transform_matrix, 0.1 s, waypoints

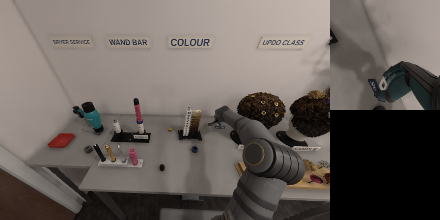R 594 -188 64, 0 -41 -91, 100 -1 0, 29, tips 13 17 104, 17 59 105, 3 59 105. Base. Camera 28 161 577, 82 3 -58, 3 -100 0
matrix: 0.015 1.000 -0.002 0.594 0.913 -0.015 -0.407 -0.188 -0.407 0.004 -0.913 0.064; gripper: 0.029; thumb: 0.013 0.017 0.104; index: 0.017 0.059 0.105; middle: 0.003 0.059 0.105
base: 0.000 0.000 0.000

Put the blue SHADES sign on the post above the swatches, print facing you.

matrix: 0.013 1.000 -0.001 0.584 0.913 -0.012 -0.408 -0.156 -0.408 0.004 -0.913 0.143; gripper: 0.015; thumb: 0.014 0.032 0.101; index: 0.017 0.048 0.103; middle: 0.003 0.054 0.103
base: 0.000 -0.001 0.000
